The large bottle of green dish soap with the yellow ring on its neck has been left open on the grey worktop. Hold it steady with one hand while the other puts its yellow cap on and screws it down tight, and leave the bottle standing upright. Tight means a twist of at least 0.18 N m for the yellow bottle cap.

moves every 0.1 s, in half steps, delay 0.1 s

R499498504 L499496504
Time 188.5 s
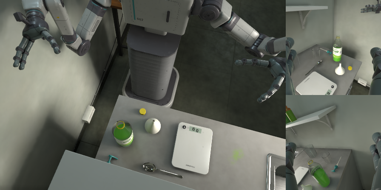C565 R414642348522507403406530481126t500425646i512574647m488574647e413729432 L592651333405507468468504595126t500575645i512426647m488426647e652715419

Le492506489
Le483518481
Le473526472
Le468526469
Le466526467
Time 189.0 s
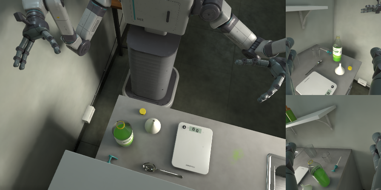C565 R414642348522507403406529481126t500425646i512574647m488574647e413729432 L592651333405507468468504595126t500575645i512426647m488426647e649718416

R500500502500498500500t500503500i500497500m500497500 L495500505500500498500t500497500i500504500m500504500e466524467
R507512495501494504500t500505502i500496501m500496501 L483508505498504490500t500491500i500509500m500509500e474514468
R516528487503486508500t500502500i500498500m500498500 L463516506497510482500t500488500i500512500m500512500e492492477
R530552475506476513500t500506502i500496501m500496501 L439530508495516468500t500489500i500511500m500511500
R539568469507468517500t500511503i500492503m500492503 L419542512493520459500t500492500i500511500m500511500
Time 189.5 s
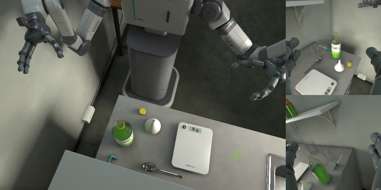C565 R416646347526509404406527477125t500429647i512571647m488571647e413730433 L589654333405513471472507596115t500567646i512434647m488434647e643722409

R545580464508464521500t500501500i500499500m500499500 L409548511492522455500t500494500i500511500m500511500
R544576462508464521500t500495498i500503499m500503499 L407548512492522455500t500495500i500511500m500511500
R546576462508464521500 L409548511492522455500t500494500i500511500m500511500
R547574464507464519500 L411550513492522455500t500493500i500510500m500510500e514418463
R547576464510464521500 L411550513492522455500t500492500i500504500m500504500e484444442
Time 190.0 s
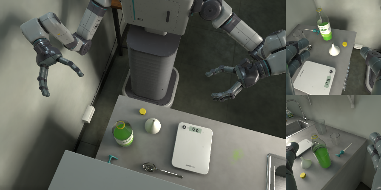C565 R430668336553524419415512448124t500428646i512570647m488570647e413733436 L564669335415551489499520598086t500556646i512452647m488452647e649706404

R548578462510464521500 L409550513492522455500t500491500i500504500m500504500e450472419
R544574462507466519500 L409548511490522455500t500494500i500500499m500500499e426490411
R547576464508466521500 L405550512490522455500t500496500i500508500m500508500
R547574464508466521500 L405550514492522455500t500501500i500501500m500501500
R547576466509466519500 L407552516492522455500t500497499e414470425
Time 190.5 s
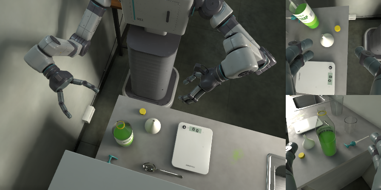C565 R443689326570541441435503424126t500427646i512571647m488571647e414730432 L541683338442581500528520594070t500546646i512459647m488459647e637698384

R551582465509468517500 L407556514492522455500t500491499i500506499m500506499e424446436
R549580465505476515500 L415558510492522455500t500481498i500513499m500513499e426436443
R544570472502486510500 L415566512492522455500t500499500i500499500m500499500e416436449
R531556481 L419572512491522457500t500505501e414436458
R521536490 L423582511492520463500t500510501e415444466
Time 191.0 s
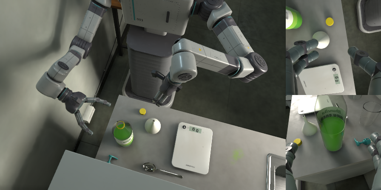C565 R455708318575552459453500412126t500428646i512571647m488571647e418726425 L521698340477597503551510586050t500534645i512466646m488466646e615685367

R513522496 L426592508495514470500t500505500e416458473
L434604505497508480500i500498500m500498500e428494482
R502498500500500500500 L445602501497504492500e441524490
L462596502e463540496
L476574502
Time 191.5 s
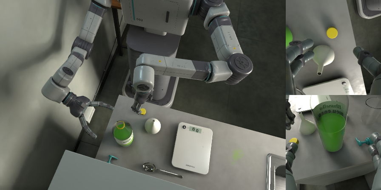C565 R458714316575552460453500412126t500427646i512571647m488571647e420728426 L502726340501600500562499579068t500544645i512458647m488458647e596678361

L488550502
R501498504 L494528501
L498512500
hold
hold
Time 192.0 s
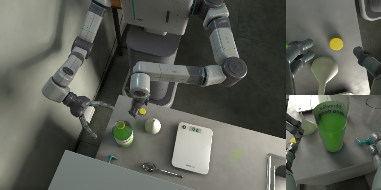C565 R458714316575552460453500412126t500427646i512571647m488571647e420728426 L499736340500600500562500579069t500544645i512458647m488458647e593684361

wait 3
R503494504 L503494504
hold
R503494504
hold
hold
R515504495t500503500i500498500m500498500 L509518503t500497500i500503500m500503500
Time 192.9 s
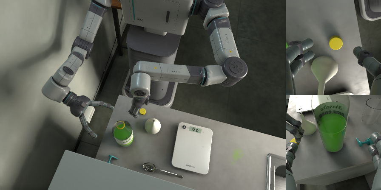C565 R458714316575552460453500412126t500427646i512571647m488571647e420728426 L499735340500600500562500579069t500544645i512458647m488458647e593684361

R533512488t500505500i500496500m500496500 L517538503t500495500i500505500m500505500
R549522480500500502500t500505500 L516550501t500495500
R559530474t500504499i500497499m500497499 L510548500t500495500i500505500m500505500
R560532472t500503499i500497499m500497499 L504536501t500495500i500505500m500505500
R559534474t500503500i500496500m500496500 L502522502500500498500t500495500i500505500m500505500
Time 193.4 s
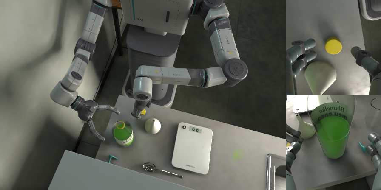C565 R467719312575553460453500412116t500433646i512566647m488566647e424728423 L502745340500600500562500579059t500539645i512463647m488463647e596688362

R547528478t500503500i500495500m500495500 L500508502t500495500i500505500m500505500
R538524484t500503500i500495500m500495500 Lt500495500i500505500m500505500
R527516489t500503500i500495500m500495500 Lt500495500i500505500m500505500
R515508495t500503500i500495500m500495500 Lt500495500i500505500m500505500
R506502499t500503500i500495500m500495500 Lt500495500i500505500m500505500
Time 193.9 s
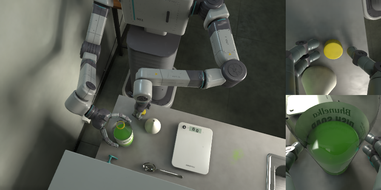C565 R478726306575553460453500412104t500438645i512560647m488560647e431729421 L502748340501600500562500579045t500532646i512469647m488469647e596690362

Rt500503500i500495500m500495500 Lt500495500i500505500m500505500
Rt500503500i500495500m500495500 Lt500495500i500505500m500505500
Rt500503500i500495500m500495500 Lt500495500i500505500m500505500
Rt500504500i500495500m500495500 Lt500495500i500505500m500505500
Rt500504500i500495500m500495500 Lt500495500i500505500m500505500
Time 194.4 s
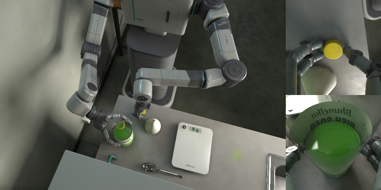C565 R479727306575553460453500412093t500442645i512553647m488553647e432729420 L502748340501600500562500579032t500524646i512475647m488476647e596690362

Rt500504500i500495500m500495500 Lt500495500i500505500m500505500
Rt500504500i500495500m500495500 Lt500499500i500501500m500501500
Rt500504500i500495500m500495500 Lt500489496i500508497m500509497
Rt500504500i500495500m500499500 Lt500478490i500517494m500517493
Rt500505500i500499500m500501500 Lt500470485i500523491m500523490
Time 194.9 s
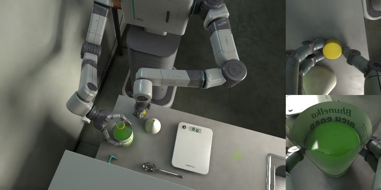C565 R479727306575553460453500412081t500448645i512546647m488547647e432729420 L502748340501600500562500579026t500521646i512478647m488479647e596690362

Rt500505500i500501500m500501500 Lt500472486
Rt500506500i500495500m500494500 Lm500523491
Rt500517499i500484499m500483499
Rt500529496i500474497m500474497
Rt500532495i500473496m500473497 L498496502
Rt500533494i500473495m500473496
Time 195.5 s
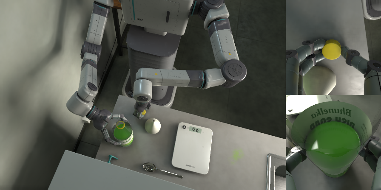C565 R479727306575553460453500412076t500452645i512544647m488545646e432729420 L502748340501600500562500579022t500519645i512479646m488480646e596690362

Ri500473495m500473496
Rt500533494 L500498502
hold
R499494504 L500486502
R499488504 L500466502e497482496
R501476506 L498436500500494500500e495470495
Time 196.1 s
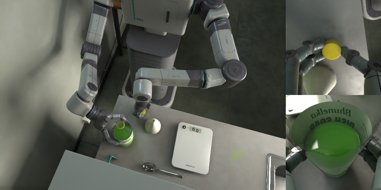C565 R479727306575553460453500412075t500452645i512544647m488545646e432729420 L502748340501600500562499579022t500519645i512479646m488480646e596690362

R505462507 L497406496500484500500e491460493
R513460514 L495390493500466500500e485456492
R520472523 L494388489500448500500e481454493
R523492527 L492396487500436500500
R520508521 L492396487500432500500
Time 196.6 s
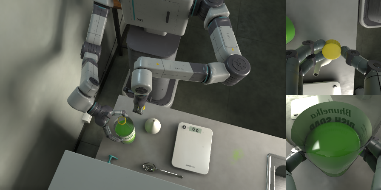C565 R482721309575553460453500412075t500452645i512544647m488545646e432729420 L501723338500600500537500593022t500519645i512479646m488480646e594679361

R513520516 L492398487500432500500e476430500
R506520509 L492396487500432500500e478416504
R501512504 L492396487500430498500e477408510
R499510504 L490398488500430498500e472418513
L486400476498430500500e462416516
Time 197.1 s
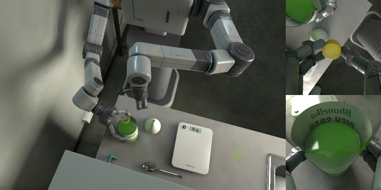C565 R485727311575553460453500412075t500452645i512544647m488545646e432733424 L498696334501600500475500597022t500519645i512479646m488480646e589661361

R499500504 L480410465498432500500e452434518
L471426448500432500500e430452516
L460440432500432500500
L458470430498438500500
L463484437498448500500
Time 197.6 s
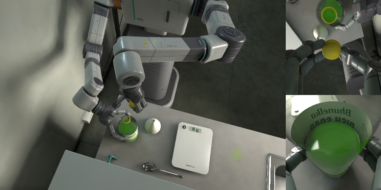C565 R484727311575553460453500412075t500452645i512544647m488545646e433733424 L492678322501600501427500568022t500519645i512479646m488480646e574645366

L474496456498462500500
L485500470498476500500
L493500485498488500500
hold
hold
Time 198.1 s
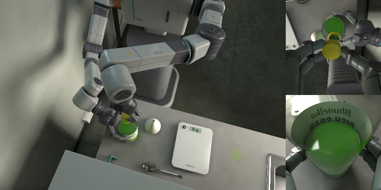C565 R484727311575553460453500412075t500452645i512544647m488545646e433733424 L486676310500600501409500542022t500519645i512479646m488480646e558645369

L503498504498500500500
hold
hold
L499508504
L497520507
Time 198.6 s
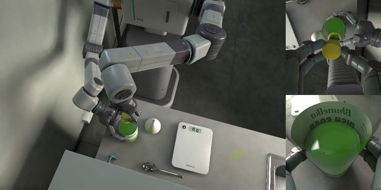C565 R484727311575553460453500412075t500452645i512544647m488545646e433733424 L486677310500600500409500542022t500519645i512479646m488480646e559645368

L495530507
L497530507
L499524506
L501514504
L501504504
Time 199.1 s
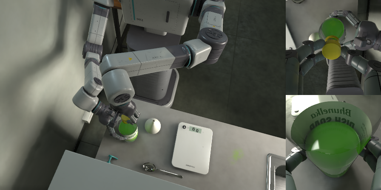C565 R484727311575553460453500412075t500452645i512544647m488545646e433733424 L485684311500600500409500542022t500519645i512479646m488480646e561648367

hold
hold
hold
L503502504
L503506504
L501508504e494500501
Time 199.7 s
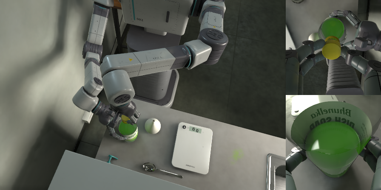C565 R484727311575553460453500412075t500452645i512544647m488545646e433733424 L485685311500600500409500542022t500519645i512479646m488480646e562648366

L501506504
L501506504
L502510502
L502508502
L500506502
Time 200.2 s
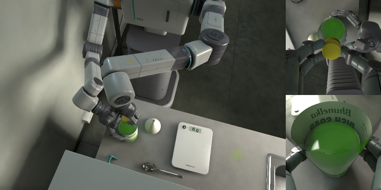C565 R484727311575553460453500412075t500452645i512544647m488545646e433733424 L485687311500600500409500542022t500519645i512479646m488480646e562649366

hold
hold
L502504502502514500500
L503502504502540500500
L503502504500566500500
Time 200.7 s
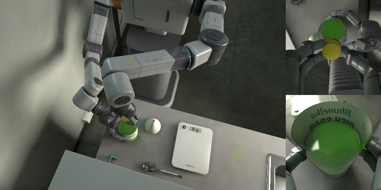C565 R484727311575553460453500412075t500452645i512544647m488545646e433733424 L485688311501600500412500548022t500519645i512479646m488480646e562649366

L505502503500584500500
L505500503500596500500
L504500501502598500500
L504500501502598500500
L504500501502598500500
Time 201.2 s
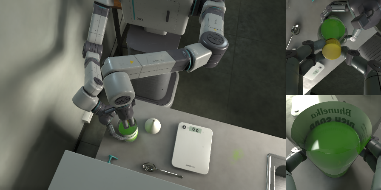C565 R484727311575553460453500412075t500452645i512544647m488545646e433733424 L485688311501600500464501593022t500519645i512479646m488480646e563652365

R500498502 L504498499500596502500
L504500499500598502500
L504500499500596500500
L502498500500596498500
L502498500502596498500
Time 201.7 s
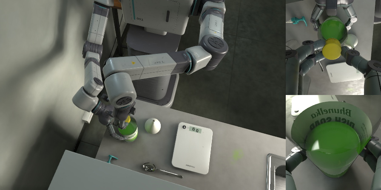C565 R484727311575553460453500412075t500452645i512544647m488545646e433733424 L486688311500600499556500583022t500519645i512479646m488480646e563655364

L502500500502596500500
L502500500500594500500
L502498500500596500500
L500498500500596500500
L500500500500598500500
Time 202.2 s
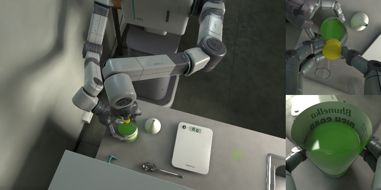C565 R484727311575553460453500412075t500452645i512544647m488545646e433733424 L486688310500600500598500520022t500519645i512479646m488480646e562657364

L500500502500596498500
L498500502500594498500
L498500502500596500500
L498500502500596500500
L498500502500596500500t500474488i500523491
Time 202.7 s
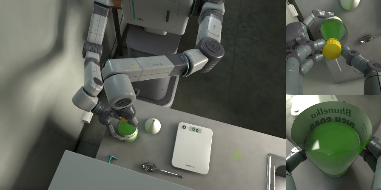C565 R484727311575553460453500412075t500452645i512544647m488545646e433733424 L485688310500600500572500431022t500519645i512479646m488480646e561658364

L498498502500596498500
L498500502500594498500
L499500504500588500500
L499500504500576500500
L501500504498566500500
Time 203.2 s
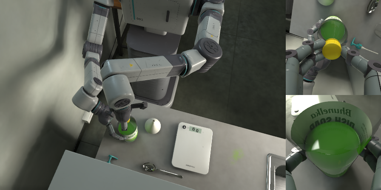C565 R484727311575553460453500412075t500452645i512544647m488545646e433733424 L485688310500600501497501400022t500519645i512479646m488480646e559659364

L501500504498552500500
L501500504500544500500
L501500504500534500500
L501500504500526500500
L500500502500516500500
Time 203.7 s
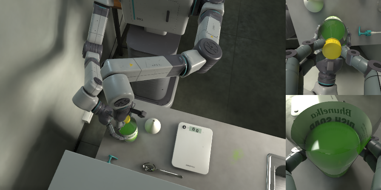C565 R484727311575553459452500412075t500452645i512544647m488545646e433733424 L484688310501600500458500409022t500519645i512479646m488481646e559660364

hold
hold
R500494502500500500500
hold
hold
hold
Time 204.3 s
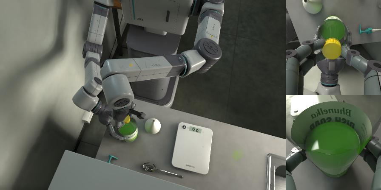C565 R484727311574553459452500412075t500452645i512544647m488545646e433733424 L484688310501600500454501411022t500519645i512479646m488481646e559660364

R500494502500500500500
hold
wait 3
R500494502500500500500
hold
hold
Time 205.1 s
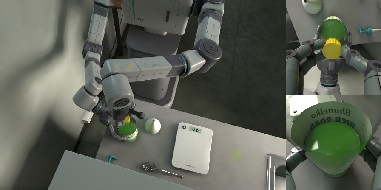C565 R484727311573553458450500413075t500452645i512544647m488545646e433733424 L484688310501600500454501411022t500519645i512479646m488481646e559660364

hold
R500498502t500520498i500483498m500483499 L501498504t500483493i500514495m500513495
Rt500503500i500497500m500497500 Lt500497499i500503499m500502499e499490504
Rt500499500i500501500m500501500 Lt500501500i500499500m500499500
Rt500499500i500502500m500502500 L503494504t500501500i500499500m500499500
Rt500499500i500502500m500502500 L503482504t500501500i500499500m500498500
R501496504t500498500i500502500m500502500 L503466504498502502500t500502500i500498500m500497500e493478507
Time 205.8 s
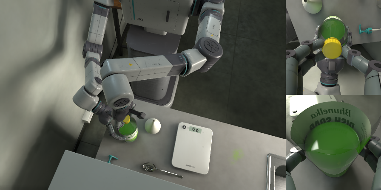C565 R484727311574553458451500413079t500450645i512546647m488547646e433733424 L484688310501600500454500411026t500522645i512477646m488480646e559658364

R493494507500498500500t500494500i500508500m500507500 L505446507489502508500t500508500i500493500m500491500e523458504
R486490513500496500500t500486500i500513500m500512500 L508436511478500516500t500514500i500487500m500486500e556462497
R475480520t500485500i500517500m500516500 L515444520471500521500t500518500i500483500m500483500e581484488
R464472524500498500500t500484500i500518500m500518500 L520458525468500526500t500518500i500482500m500482500e597504486
R458464525t500492501i500513500 L526466532466500528500i500489500e606512490
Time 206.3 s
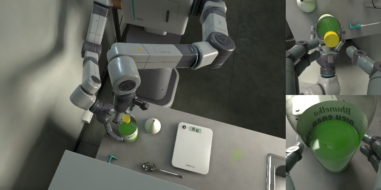C565 R481725313574553460452500412103t500438645i512558647m488558647e431733425 L485677312491599487454484413051t500534645i512466646m488467646e571651364

R456470526t500495501 L529480540464500528500
R458464525t500497500 L532488543464500528500e603540499
R458466527t500499500 L532496545464500526500
R456466528 L532498543464500526500
R458468525 L530498544466500526500
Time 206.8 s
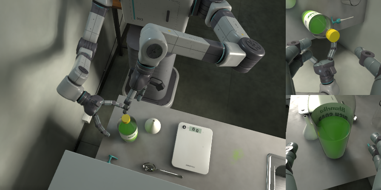C565 R470717319575553460453500412126t500427646i512571647m488571647e424732428 L492672321468584456463446424074t500546645i512455646m488455646e599658363

R463472520 L525500538471500523500
R470476517 L519498531477500518500
R482484513 L513498520484502511500
R487488508 L508500513491502506500
L503498508496500503500
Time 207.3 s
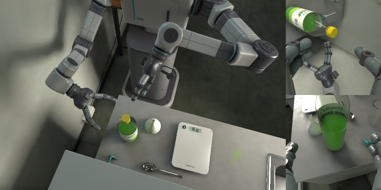C565 R461711324575553460453500412126t500428646i512571647m488571647e419730430 L498671329455564437475424441074t500546645i512455646m488455646e615665367

hold
hold
hold
hold
hold
